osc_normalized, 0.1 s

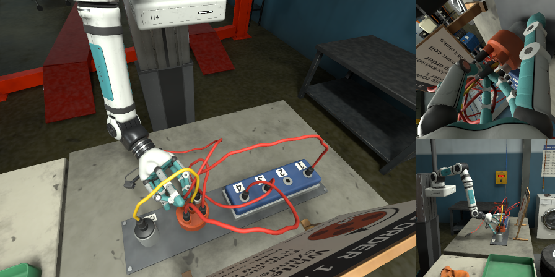R 692 -129 138, 82 38 -42, -41 91 3, 12, tips 0 -16 146, 100 -33 140, 8 11 145, -5 11 144, -95 -31 143. Base. Camera 930 -163 637, -61 26 -75, 36 93 2

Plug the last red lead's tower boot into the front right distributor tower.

[0.006, -0.002, -0.001, -0.008, 0.012, 0.001, 1.00, 0.000, -0.009, 0.012, 0.000, 0.000, 0.000, 0.010, 0.015, 0.013, -0.002, 0.009, 0.012, 0.000, 0.000, 0.000, 0.000, 0.000, 0.000]
